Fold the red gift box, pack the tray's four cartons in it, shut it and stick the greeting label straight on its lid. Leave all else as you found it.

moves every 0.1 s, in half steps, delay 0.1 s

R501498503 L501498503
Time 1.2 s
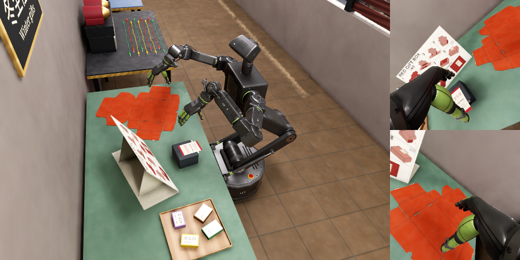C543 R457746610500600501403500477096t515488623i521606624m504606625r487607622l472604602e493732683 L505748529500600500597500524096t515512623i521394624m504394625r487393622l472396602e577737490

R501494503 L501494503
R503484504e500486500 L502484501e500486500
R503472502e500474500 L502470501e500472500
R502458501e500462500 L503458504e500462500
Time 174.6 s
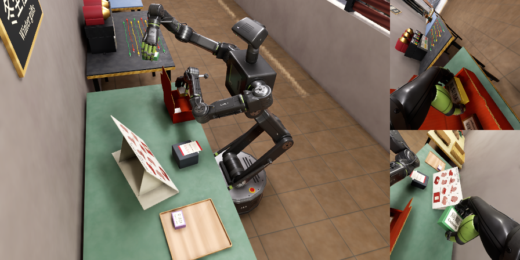C543 R451688590479598500497500400051t516515625i521582625m504579625r488578622l473578609e493688659 L492772627480598494529500404069t515493624i520409625m504409625r488409622l472413609e519740534

L477564487500498500500e495486484
L486568492e500500491
L497562496
L503556499
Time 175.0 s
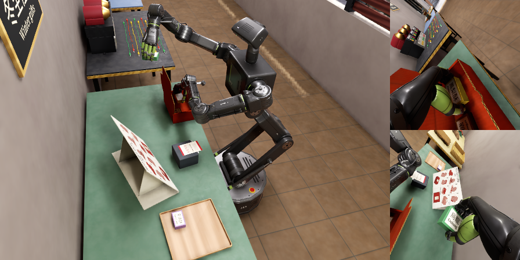C543 R451688590479598500497500400051t516515625i521582625m504579625r488578622l473578609e492688659 L488787625481598493530500405068t515493625i520409625m504409625r488409622l472413609e519739532

L503548499501500503500e517540503
L503538499
L501524498t500494500i500503500m500502500r500501500
L501510498t500499500i500501500m500501500r500500501
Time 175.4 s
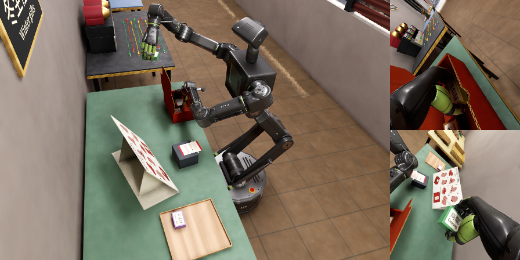C543 R451688590479598500497500400051t516515625i521582625m504579625r488578622l473578609e493688659 L488796625480598494530500405069t515493624i520409625m504409625r488409622l472413609e522746532

Lt500502500i500498500m500498500r500498500l500499500
Lt500504500i500496500m500495500r500496500l500496499
Lt500509500i500493500m500492500r500493500l500491497
Lt500509500m500496500r500496500l500491497
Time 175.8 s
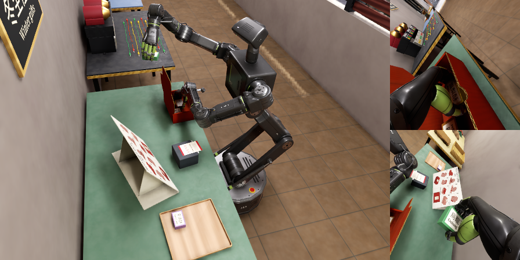C543 R451688590479598500497500400051t516515625i521582625m504579625r488578622l473578609e492688659 L488796625480598494530500405080t515499625i520404625m504404625r488404622l472408608e522746532

Lt500505500i500499500
Lm500501500
Lr499500500
hold
Li501500500
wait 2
L503452499
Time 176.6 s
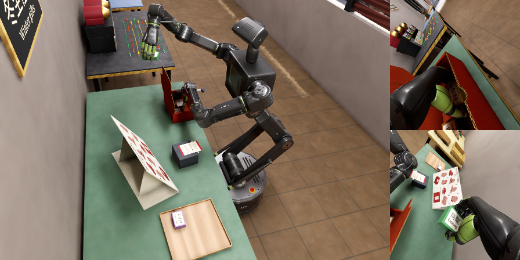C543 R451688590479598500497500400051t516515625i521582625m504579625r488578622l473578609e492688659 L488796625480598494530500405086t515504625i521403625m504403625r487403622l472402606e522746532

R509502500 L504406497
R536522509500496500500 L504388489500500500500e473430487
R566546521500492500500 L507396476e475424475
R579558526500490500500 L512418447e490452448
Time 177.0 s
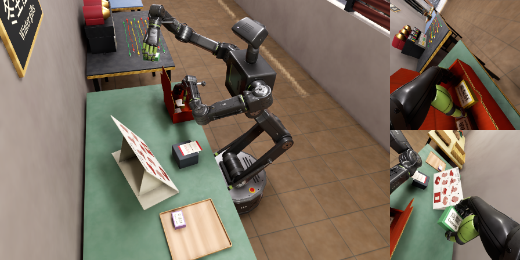C543 R456692592479598500499500400051t516515625i521582625m504579625r487578622l473578609e493693666 L488778624480598494530500405086t515504625i521403625m504403625r487403622l472402606e517733529

R581560527500490500500 L518446419
R581560523500490500500 L520472399
R581560523500490500500 L521488390
R580562525501490498500 L522496388
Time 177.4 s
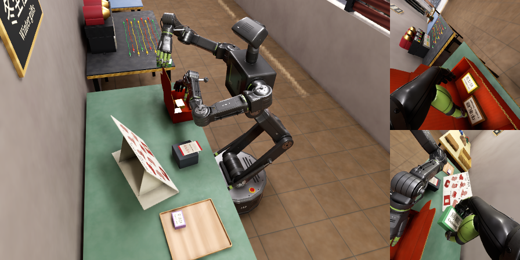C543 R473705598478598498507500400051t516515625i521582625m504579625r487578622l473578609e498703680 L492768607479598494530501405086t515504625i521403625m504403625r487403622l472402606e520731510

R576568524501490498500 L523496389
R562578521500490500500e537538553 L522496391
R544588516500490500500e538536551 L521498390
R527598509501490498500 L522498388
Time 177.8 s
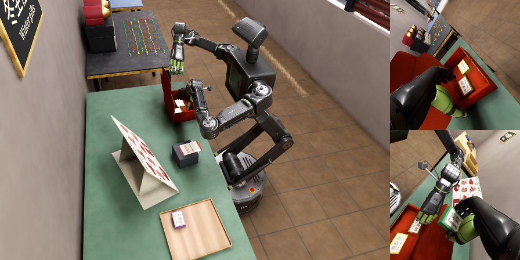C543 R487721603478598497514500401051t516515625i521582625m504579625r487578622l473578609e506712692 L496767583479598494530501405086t515504625i521403625m504403625r487403622l472402606e531731488

R512602502501490498500 L522496388
R504602500500490500500 L521494390501500498500e584480416
R502604501500490500500 L521496390
R502604501500490500500 L522496391
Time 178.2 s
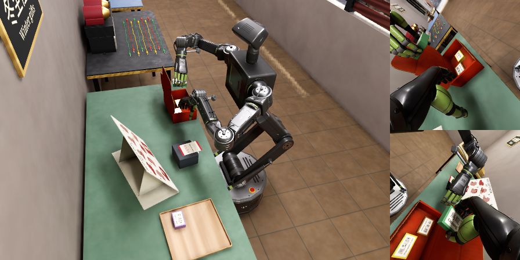C543 R489743604479598496521500402051t516515625i521582625m504579625r487578622l473578609e511720697 L500766560480598494530501405086t515504625i521403625m504403625r487403622l472402606e549728470

R503604499500490500500 L522496391
R502602501500490500500 L520496392
R502596501502490501500 L519496398
R502560501 L513496436
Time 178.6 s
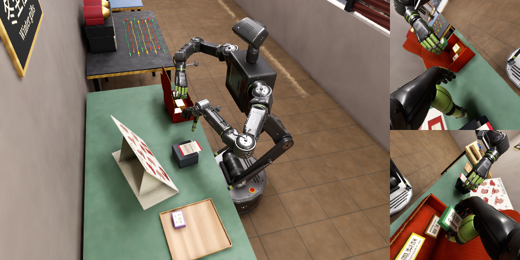C543 R489766604480598494529500404051t516515625i521582625m504579625r487578622l473578609e515728698 L505766537480598494530500405086t515504625i521403625m504403625r487403622l472402606e570724459

hold
hold
L501500503
R502498501
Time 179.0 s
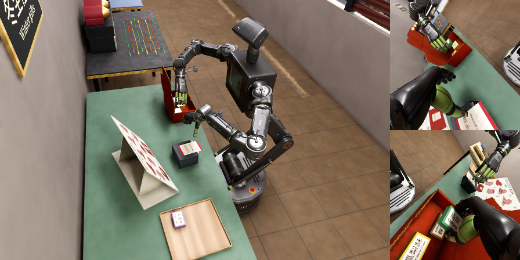C543 R489771603480598494530500405051t516515625i521582625m504579625r487578622l473578609e515729698 L506766531480598494530500405086t515504625i521403625m504403625r487403622l472402606e573724458

hold
hold
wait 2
R490532494
R480564486498500499500
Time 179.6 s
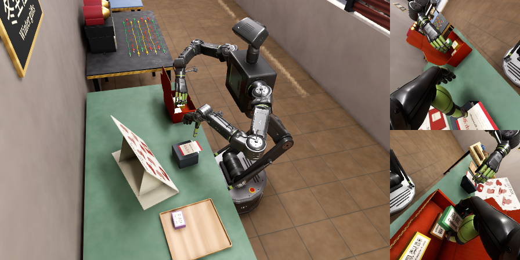C543 R489772603480598494530500405051t516515625i521582625m504579625r487578622l473578609e515730698 L506766531480598494530500405086t515504625i521403625m504403625r487403622l472402606e573724458

R485574489 L502500501
R497562498500500500500
R503548502
R504536500t499509499m500495499
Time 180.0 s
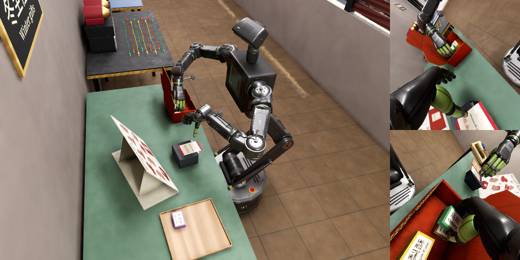C543 R486785602481598494530500405051t516515625i521582625m504579625r487578622l473578609e514735696 L506766531480598494530500405086t515504625i521403625m504403625r487403622l472402606e573724458

R502520501t500503500i500499500m500498500r500499500
Rt500499500i500501500m500501500r500501500l500501500
Rt500497500i500504500m500503500r500504500l500504500
R502502501t500495500i500506500m500505500r500506500l500505500
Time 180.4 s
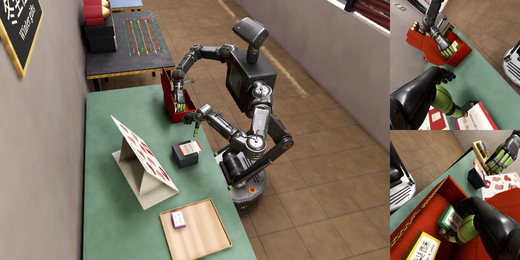C543 R486790601480598493530499405052t516513625i521581625m504580626r487578622l473578609e515737695 L506766531480598494530500405086t515504625i521403625m504403625r487403622l472402606e573724458

Rt499492500i500509500m500507500r500509500l500508500
Rt499495500i500510500m500505500r500506500
Ri500510500
Ri500505500
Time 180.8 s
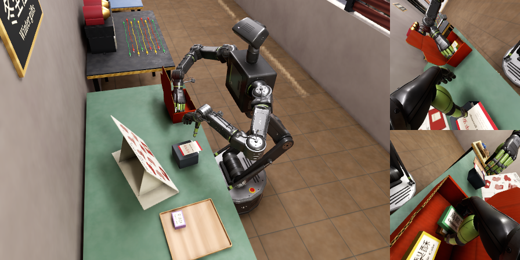C543 R486790602480598493530499405067t515506625i521590625m504587626r487587622l473587609e515737695 L506766531480598494530500405086t515504625i521403625m504403625r487403622l472402606e573724458

Ri500498500l500501500
Ri500495500
Ri500495500l500502500
Ri500496500
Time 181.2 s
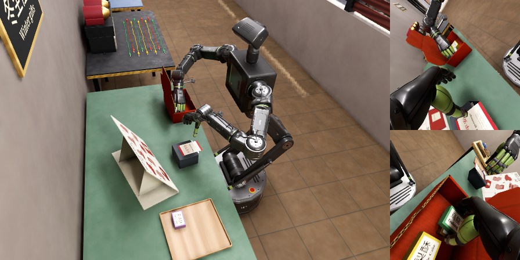C543 R486790601480598493530500405067t515506625i521589625m504587626r487588622l473589609e515737695 L506766531480598494530500405086t515504625i521403625m504403625r487403622l472402606e573724458

hold
Ri500497500
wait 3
R499500502
hold
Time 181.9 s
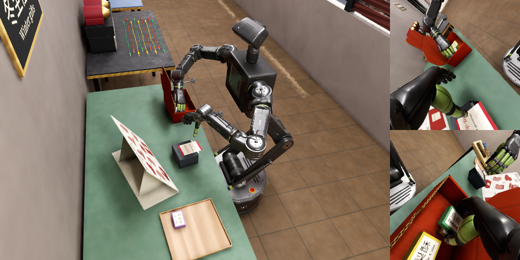C543 R486790602480598493530500405066t515506625i521586625m504587626r487588622l473590609e515737695 L506766531480598494530500405086t515504625i521403625m504403625r487403622l472402606e573724458

Ri501500501
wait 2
R502462501e494478503 L510496469492490491500t500496500i500505500m500505500r500504500l500504502
R502424501 L520494436482482479500
R505404498 L522492420480478475500t500496500i500505500m500505500r500504500l500504502
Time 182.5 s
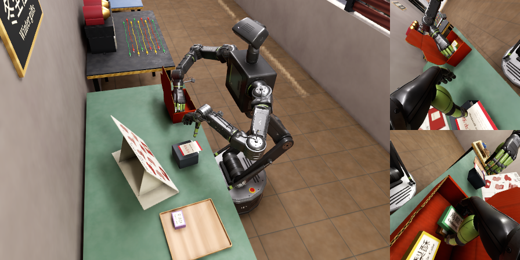C543 R486788602481598493530500405066t515506625i522586626m504587626r487588622l473590609e514736696 L507766529483598491532497405083t515503625i521404626m504404625r487404622l472403606e574723458

R516410500i499500500 L523494419480478475500i499500500m499500500r500503500
R540430502i499501499 L522494416482478474500t500496500i500502500m500501500
R565454507 L523494414483476472500t500498500m500502500
R582472509 L522494412485476473500t500497500m500502500
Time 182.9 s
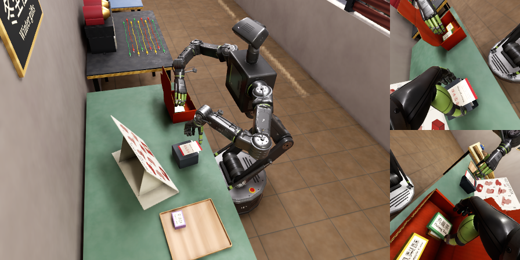C543 R490770602480598494530500405066t515506625i521586626m504587626r487588622l473590609e514729697 L512765510505597476545477414075t515498625i521408625m504408625r487409622l472407608e578719456

R582482509 L520494408488474473500t500501500m501500500e519484495
R553492504 L511494403491472474500t500500499m500501500
R520496502 L499494396492470477500t500501500
L482496393494468483500
